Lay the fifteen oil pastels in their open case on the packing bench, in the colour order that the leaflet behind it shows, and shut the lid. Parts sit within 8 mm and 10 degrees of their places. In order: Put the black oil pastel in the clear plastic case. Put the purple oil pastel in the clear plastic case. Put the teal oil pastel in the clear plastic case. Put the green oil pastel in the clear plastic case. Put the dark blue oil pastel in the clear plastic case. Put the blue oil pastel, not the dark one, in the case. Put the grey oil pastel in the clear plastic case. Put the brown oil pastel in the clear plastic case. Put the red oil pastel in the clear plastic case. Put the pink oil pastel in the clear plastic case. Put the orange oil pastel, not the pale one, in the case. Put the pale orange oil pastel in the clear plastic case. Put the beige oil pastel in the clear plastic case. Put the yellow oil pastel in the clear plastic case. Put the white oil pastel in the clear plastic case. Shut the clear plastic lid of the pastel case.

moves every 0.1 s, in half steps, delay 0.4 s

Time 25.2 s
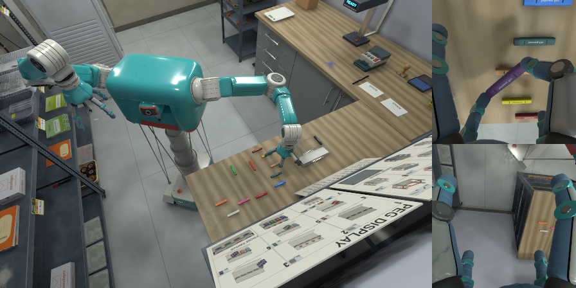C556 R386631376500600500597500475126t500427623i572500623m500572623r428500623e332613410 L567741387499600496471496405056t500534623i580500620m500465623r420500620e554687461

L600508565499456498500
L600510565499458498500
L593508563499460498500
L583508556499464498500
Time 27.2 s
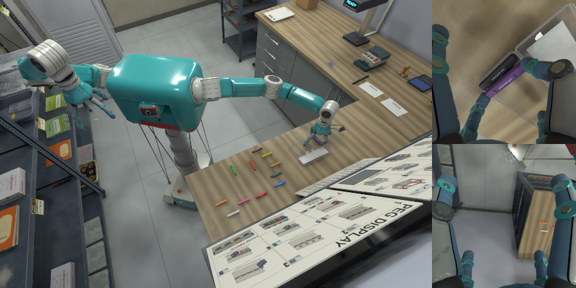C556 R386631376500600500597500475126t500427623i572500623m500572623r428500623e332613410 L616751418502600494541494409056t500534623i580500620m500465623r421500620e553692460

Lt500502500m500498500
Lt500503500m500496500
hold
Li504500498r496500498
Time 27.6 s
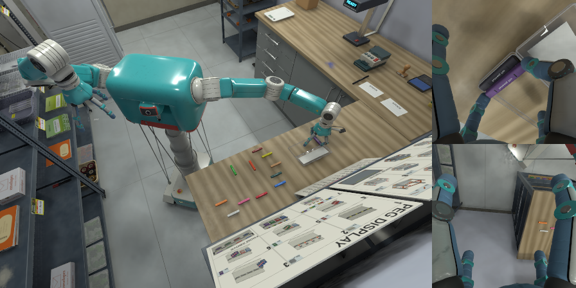C556 R386631376500600500597500475126t500427623i572500623m500572623r428500623e332613410 L616752418500600499541499409057t500536623i580500620m500465623r421500620e554691457

L500494500t500503500i510500494m500497500r490500494
L498486501i513500492r487500492
L496474498500504500500i511500492r489500493
L484468487500512500500i508500494r492500494e498496510
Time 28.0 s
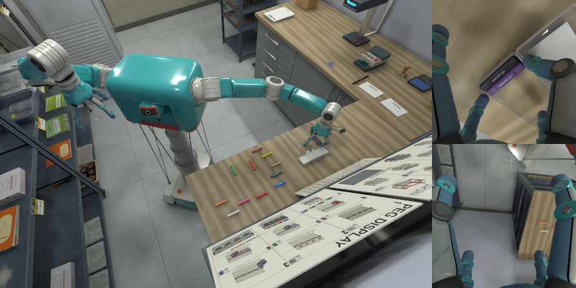C556 R386631376500600500597500475126t500427623i572500623m500572623r428500623e332613410 L616752418500600499541499409064t500538623i581500619m500461623r419500619e554691457

L468466474500524500500
L447468458500540500500r497500497
L430472443500554500500i502500498
L421478435500562500500
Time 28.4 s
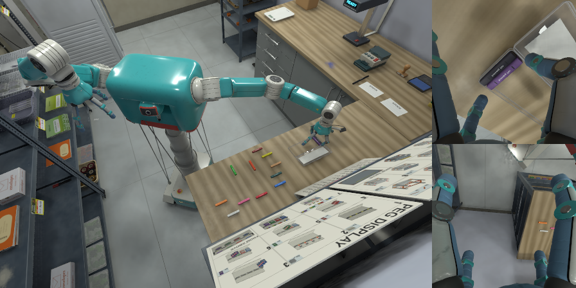C556 R386631376500600500597500475126t500427623i572500623m500572623r428500623e332613410 L614747417500600499537499407068t500541623i593500612m500460623r407500611e554690458

L417488434500562500500i501500499r497500497
L416494432500562500500i503500497
L416498432500564500500i503500497r497500497
L416502432500564500500r497500497e505506478
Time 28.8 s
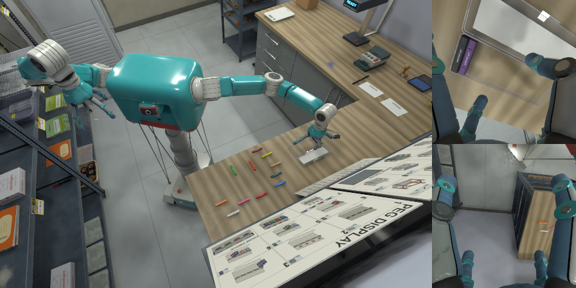C556 R386631376500600500597500475126t500427623i572500623m500572623r428500623e332613410 L598742404500600499495499400068t500541623i594500611m500459623r406500611e554689462

L416506432500564500500i503500497e508508465
L417510431500564500500
L418512432500562503500
L419510437500560503500
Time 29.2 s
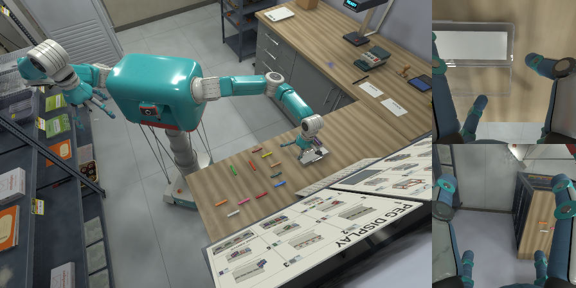C556 R386631376500600500597500475126t500427623i572500623m500572623r428500623e332613410 L581742391501600500455500411068t500541623i594500610m500459623r406500611e554689459

L429510445500554500500
L449508459499538498500
L470504476498524501500
L487500490
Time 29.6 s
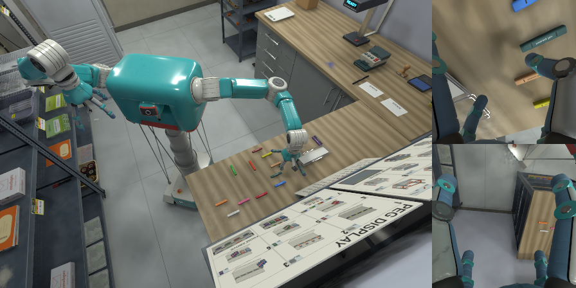C556 R386631376500600500597500475126t500427623i572500623m500572623r428500623e332613410 L563745377500600500419500441068t500541623i594500610m500459623r406500611e556689449

hold
L500498500500500500500
L501498502
L501500502
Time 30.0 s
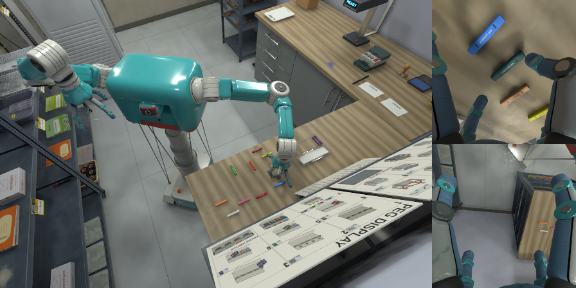C556 R386631376500600500597500475126t500427623i572500623m500572623r428500623e332613410 L555746371500600500409500459068t500541623i594500610m500459623r406500611e557688443

L498512501
L496524501
L496528501
L496528501t500496500i502500498m500504500r498500498
L497518500t500495500m500505500
L500508500t500495500m500505500
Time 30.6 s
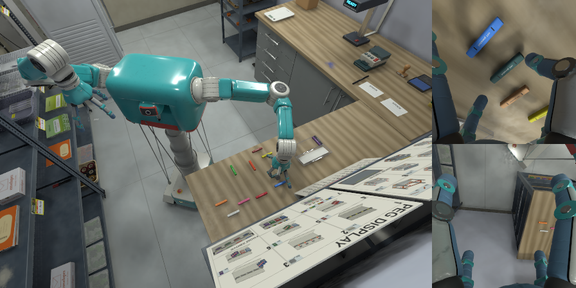C556 R386631376500600500597500475126t500427623i572500623m500572623r428500623e332613410 L555748371500600500409500459068t500541623i594500610m500459623r406500611e557689443

L501502502t500498500m500502500
Lt500496499i502500498m500506499r498500498
Lt500493499i499500501m500510498r501500501
Li497500503r503500502
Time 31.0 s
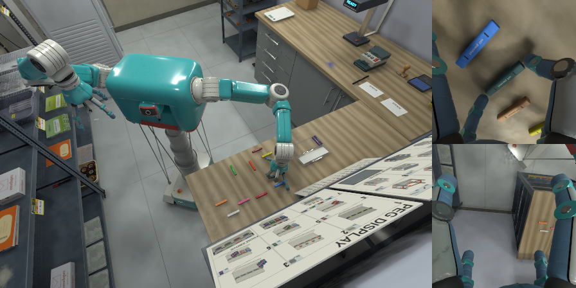C556 R386631376500600500597500475126t500427623i572500623m500572623r428500623e332613410 L555753371500600500409500459061t500537623i594500611m500463623r407500611e556691443

L500496500t500493499i496500503r504500503
L501484502i496500503m500509498r504500503
L504470505500498500500i497500503r506500504
L514462514500488500500i496500503
L532458526498476501500e499494527
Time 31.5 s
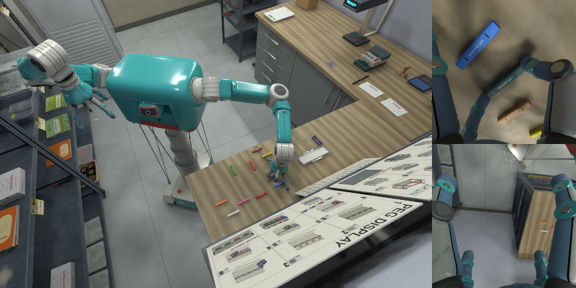C556 R386631376500600500597500475126t500427623i572500623m500572623r428500623e332613410 L555754371500600500409500459056t500535623i590500614m500465623r410500614e556691443

L551462543498460501500i499500501r504500502e495502541
L570468557498446501500e492500550
L579476565498440501500r504500502
L580486566500438503500
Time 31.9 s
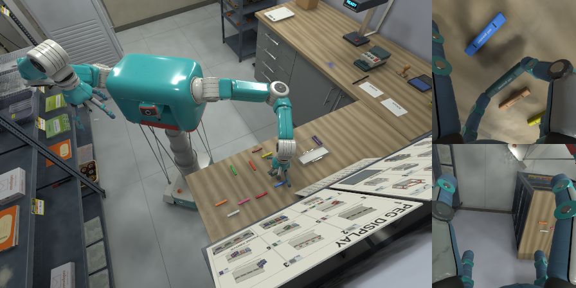C556 R386631375500600500597500475126t500427623i572500623m500572623r428500623e332613410 L558747373499600500413499451056t500534623i586500617m500465623r415500617e557689446

L580494566498436501500
L580498566498436501500
L582502568498436501500
L582506568497436500500
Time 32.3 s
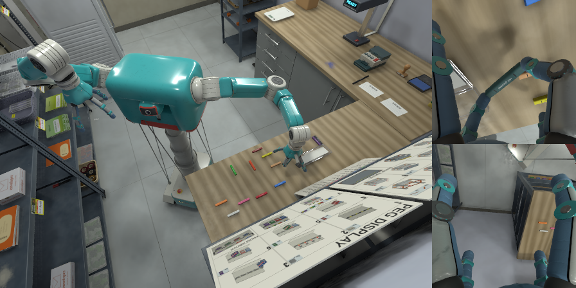C556 R386631376500600500597500475126t500427623i572500623m500572623r428500623e332612410 L574742386498600498441497419056t500534623i587500616m500465623r419500619e555689457

L582508568497436500500
L580508566497438500500
L574508561499442498500e497510500
L566508555499446498500
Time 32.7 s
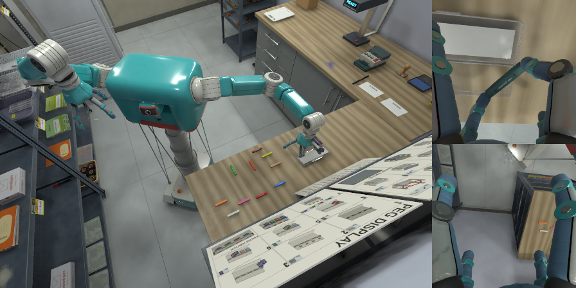C556 R386631376500600500597500475126t500427623i572500623m500572623r428500623e332612410 L592743400499600495486495401056t500534623i587500616m500465623r420500619e553690463

L549508540499460498500
L530504524499476498500
L512500511
L503498503
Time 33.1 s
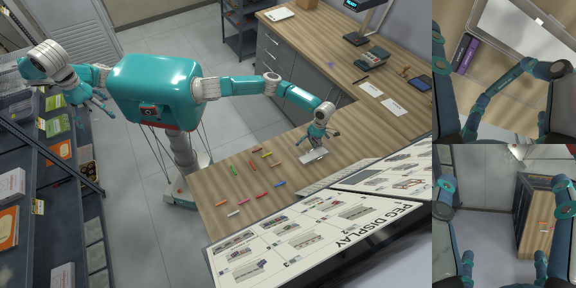C556 R386631376500600500597500475126t500427623i572500623m500572623r428500623e332613410 L608745413501600494530494405056t500534623i587500616m500465623r420500619e552691464

L500498500502500499500
hold
hold
L501512502
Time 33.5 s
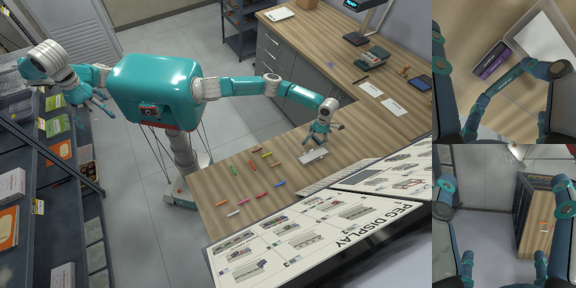C556 R386631376500600500597500475126t500427623i572500623m500572623r428500623e332613410 L612745416503600493540493409056t500534623i587500616m500465623r420500619e553691463

L503524503500498500500
L503526503
L500518503
L498510504
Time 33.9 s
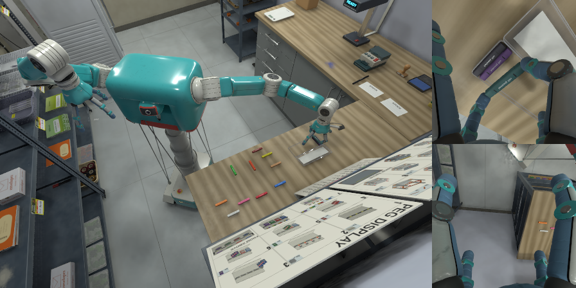C556 R386631376500600500597500475126t500427623i572500623m500572623r428500623e332613410 L612746416503600494540493409056t500534623i587500616m500465623r420500619e553691463

L501504504501500502500
L501502502505500503500
L502500499508500504500t500495499m500507499r501500501
L500498497507500502500t500498500m500502500r501500500
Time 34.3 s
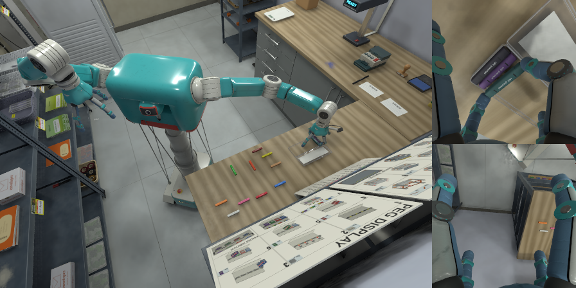C556 R386631376500600500597500475126t500427623i572500623m500572623r428500623e332613410 L613751417503600494541493409056t500534623i587500616m500465623r420500619e552693462

L500498500504500502500t500501500m500499500r500500499
Lt500502500m500498500r499500500
L500498500t500503500m500497500
Lt500503500m500497500
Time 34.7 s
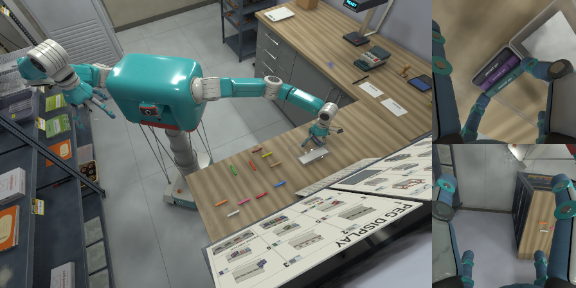C556 R386631376500600500597500475126t500427623i572500623m500572623r428500623e332613410 L613752417501600499541498409056t500535623i587500616m500465623r420500620e553693460

Li501500499m500498500r499500499
Li505500496r493500495
Li506500495r491500494
L498492501t500503500i508500494m500498500r489500492
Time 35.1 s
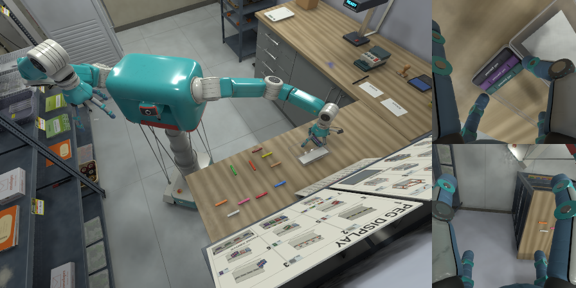C556 R386631376500600500597500475126t500427623i572500623m500572623r428500623e332613410 L613752417500600499541499409062t500538623i587500616m500462623r419500620e553692459

L498480501i506500495r491500493
L487470497t500502500m500498500r493500495
L468466490
L439468480i501500499
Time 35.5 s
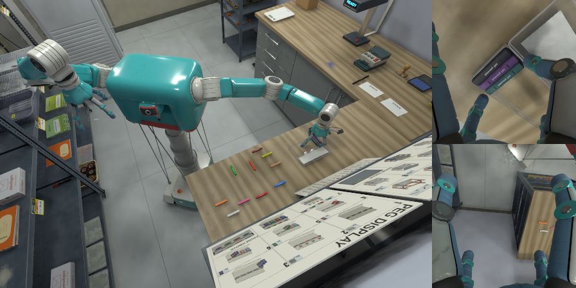C556 R386631376500600500597500475126t500427623i572500623m500572623r428500623e332613410 L613751417500600499541499409065t500539623i592500612m500461623r411500614e553692459

L412470469r499500499e482508544
L393476464e481514539
L385484460e481516531
L380490459e485516520
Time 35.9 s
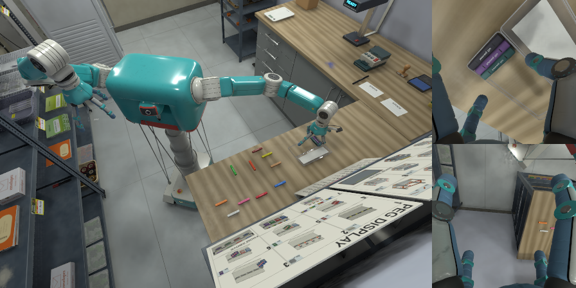C556 R386631376500600500597500475126t500427623i572500623m500572623r428500623e332613410 L606745415501600499541499409068t500541623i596500609m500459623r404500609e552690465

L379496457e489520509
L380498459e493522498
L380498459
L380500459501500502500
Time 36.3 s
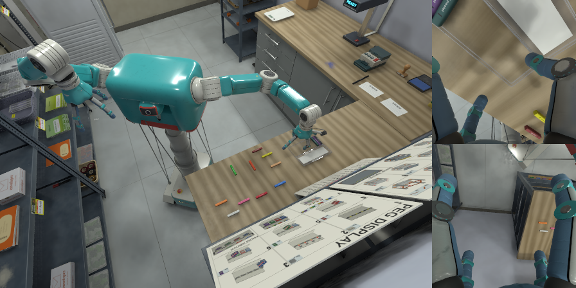C556 R386631376500600500597500475126t500427623i572500623m500572623r428500623e332613410 L581742406501600499541499409068t500541623i596500609m500459623r404500608e548693472

L381500456
L382502457
L382504454e521500441
L382506454e529484425
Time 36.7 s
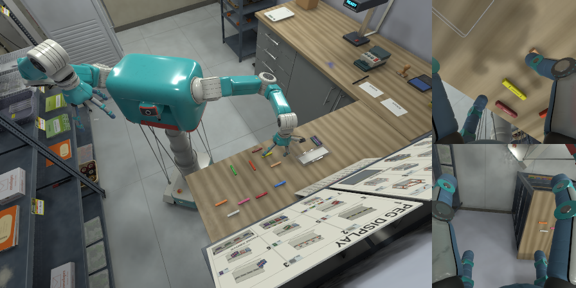C556 R386631376500600500597500475126t500427623i572500623m500572623r428500623e332613410 L552742397501600500541499409068t500541623i596500609m500459623r404500608e548698470

L381510453e532478406
L384512456500498503500e522492394
L391512462e506512394
L412508474
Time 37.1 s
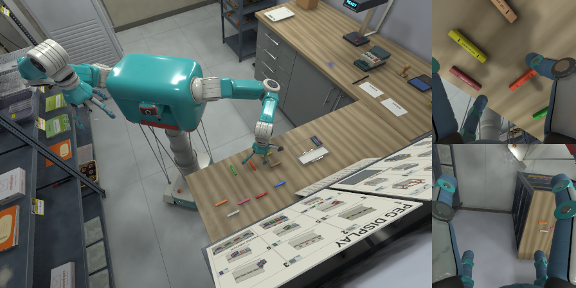C556 R386631376500600500597500475126t500427623i572500623m500572623r428500623e332612410 L529743388501600500541499409068t500541623i596500609m500459623r404500608e552698457

L439504486
L466502494
hold
hold
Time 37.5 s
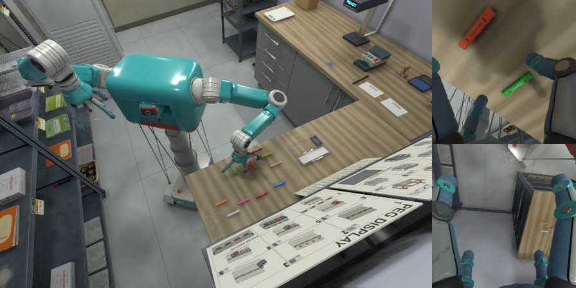C556 R386631375500600500597500475126t500427623i572500623m500572623r428500623e332613410 L506746381501600500542499409068t500541623i596500609m500459623r404500608e554699435

hold
L498512501501502502500
L497524500
L497528500500502500500
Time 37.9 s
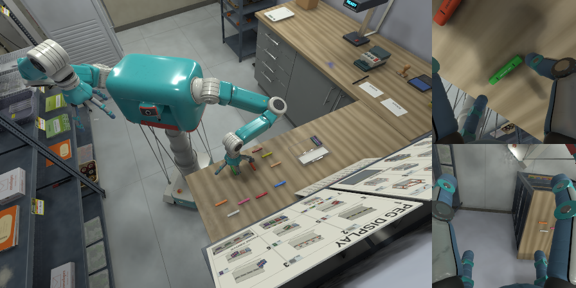C556 R386631376500600500597500475126t500427623i572500623m500572623r428500623e332613410 L502746380500600500542499409068t500541623i596500609m500459623r404500608e553700431

L498526501t500495500m500504500
L498518501m500505500
L500510500t500495500m500505500
Lt500498500m500502500
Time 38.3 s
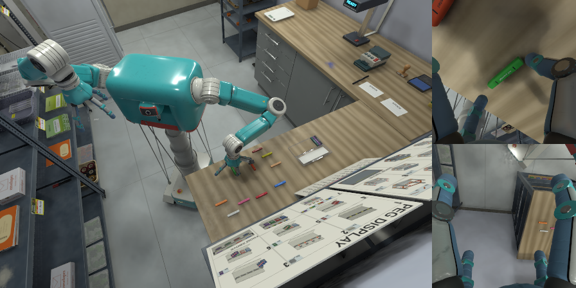C556 R386631376500600500597500475126t500427623i572500623m500572623r428500623e332613410 L502751380500600500541500409068t500541623i596500609m500459623r404500608e553702431

Lt500495499i499500501m500506499r502500501
Lt500492498i495500504m500510498r505500504
Lt500493498r505500504
L501496502i495500504r505500504
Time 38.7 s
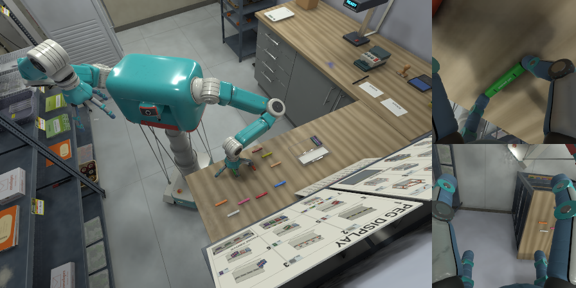C556 R386631376500600500597500475126t500427623i572500623m500572623r428500623e332613410 L501754380500600500540500409059t500536624i596500609m500464623r404500608e552703431

L501484502t500494499i495500504m500510498r505500504
L505470503i495500504r505500504
L524462507i494500504r506500504
L546460512i494500504m500509498r506500504
L576462523499500498500r506500503
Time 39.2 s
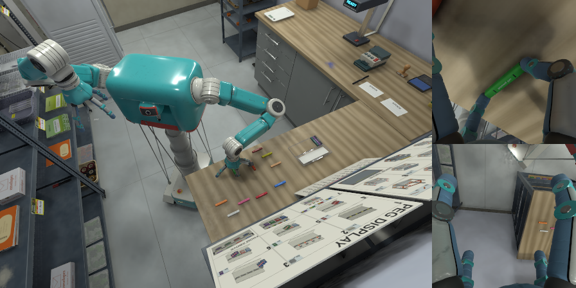C556 R386631376500600500597500475126t500427623i572500623m500572623r428500623e332613410 L502753380500600500540500409056t500534623i591500613m500465623r409500613e552703431

L599466532i496500502r506500503
L612476542497500500500
L615486545
L618492546497500497500i497500501r501500501
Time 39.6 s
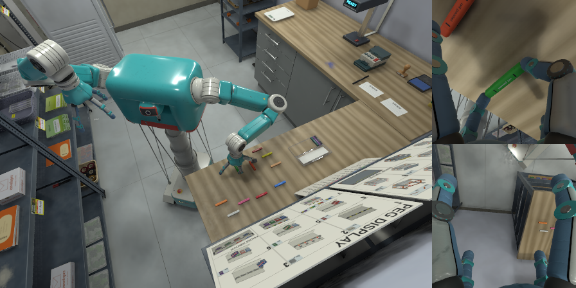C556 R386631375500600500597500475126t500427623i572500623m500572623r428500623e332613410 L509746381500600500540500409056t500534623i584500617m500465623r416500617e555696440

L618496543
L618498543497500497500e473512558
L618498543e473522546
L615498542499500498500e481510531
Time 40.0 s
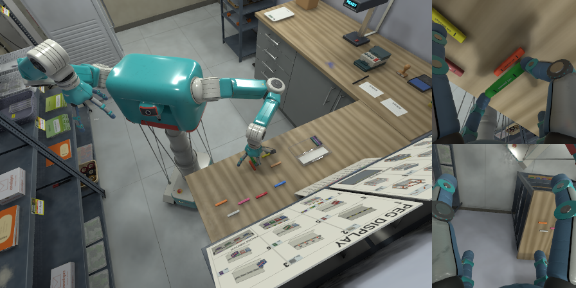C556 R386631376500600500597500475126t500427623i572500623m500572623r428500623e332613410 L532742390500600498541498409056t500534623i581500619m500465623r420500619e553691462

L617500541499500498500e487514516
L615502540497500497500e493516504
L615506540e500504497
L615508540
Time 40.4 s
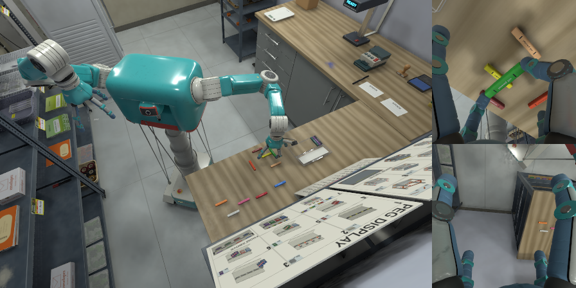C556 R386631376500600500597500475126t500427623i572500623m500572623r428500623e332612410 L558742398501600497541497409056t500534623i578500620m500465623r421500620e548693473

L615508540497500497500
L609508538
L598508534
L569506524499500498500
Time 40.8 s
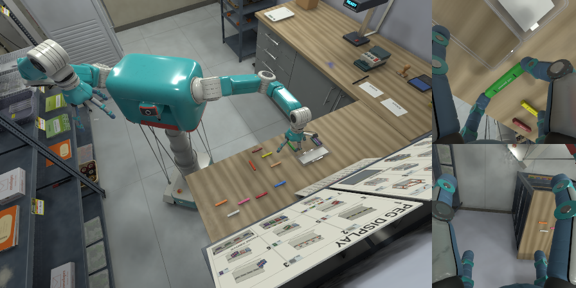C556 R386631376500600500597500475126t500427623i572500623m500572623r428500623e332613410 L584743407501600495541495409056t500534623i578500620m500465623r421500620e548694472

L543504514
L519500505
L506498501
hold
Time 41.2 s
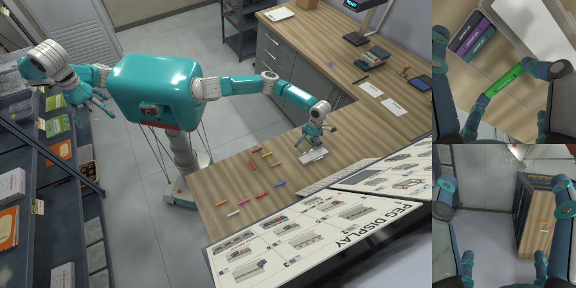C556 R386631376500600500597500475126t500427623i572500623m500572623r428500623e332613410 L606745414502600494541494409056t500534623i578500620m500465623r421500620e551692466

hold
hold
L501512502
L503526503
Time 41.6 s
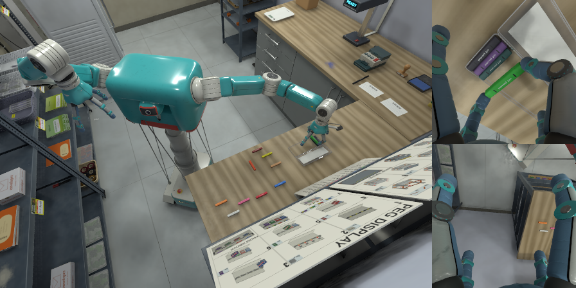C556 R386631376500600500597500475126t500427623i572500623m500572623r428500623e332613410 L610745415503600494541493409056t500534623i578500620m500465623r421500620e552691465

L504526502
L501518502
L500508503
L501504504503500500500
L501502504507500502500
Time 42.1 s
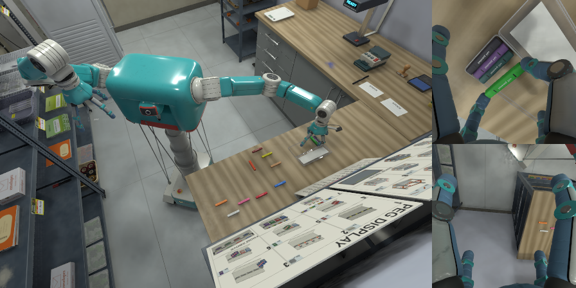C556 R386631376500600500597500475126t500427623i572500623m500572623r428500623e332613410 L610749416503600494541493409056t500534623i578500620m500465623r421500620e552693464

L502500499508500504500t500495499m500507499
L500500497505500503500t500498500m500502500
L500498500504500502500t500501500m500499500
L500498500t500502500m500498500
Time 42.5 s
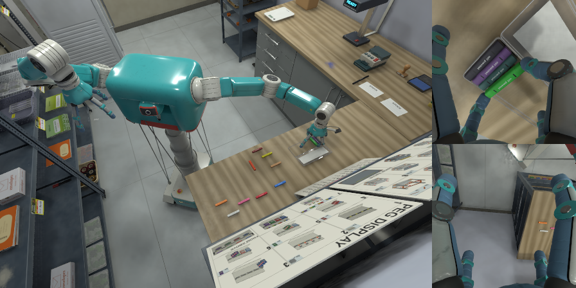C556 R386631376500600500597500475126t500427623i572500623m500572623r428500623e332613410 L610752416502600496541496409056t500534623i578500620m500465623r421500620e552693463

L500498500500500500500t500503500m500497500
Lt500503500m500497500
Li502500499m500498500r498500499
L500496500t500504500i509500495m500497500r491500494
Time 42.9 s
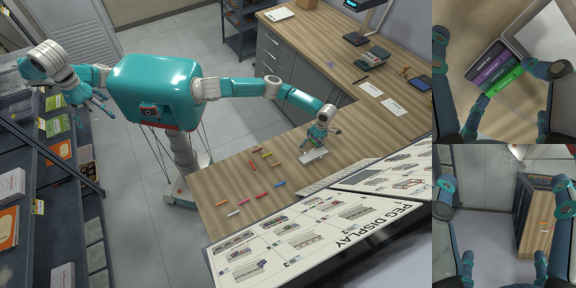C556 R386631376500600500597500475126t500427623i572500623m500572623r428500623e332613410 L610752416500600499541499409058t500536624i578500620m500464623r421500620e553693461

L500486500t500503500i510500494r489500493
L496474495500498500500i513500492r489500493e501498502
L488468479500492500500i510500493r492500494
L473468458500482500500i507500495r494500495
